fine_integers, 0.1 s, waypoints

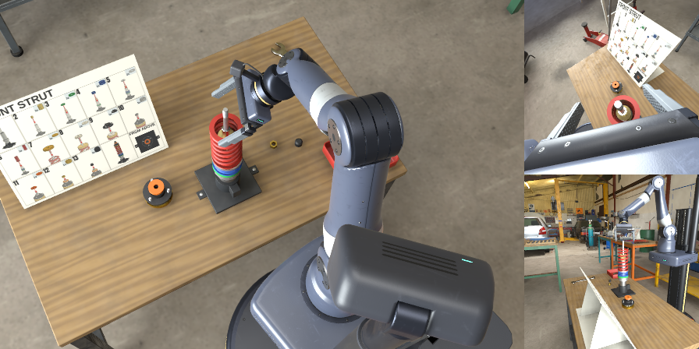R 483 -14 398, 37 59 -72, 85 -52 1, 110. Base. Camera -39 360 1584, 28 -28 -92, -64 -77 4
48285,-1442,39844,-22835,-12911,-9316,11000,0,0,0

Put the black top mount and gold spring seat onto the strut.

51656,3060,38586,-22651,-15387,-6840,11000,-12,-33,0
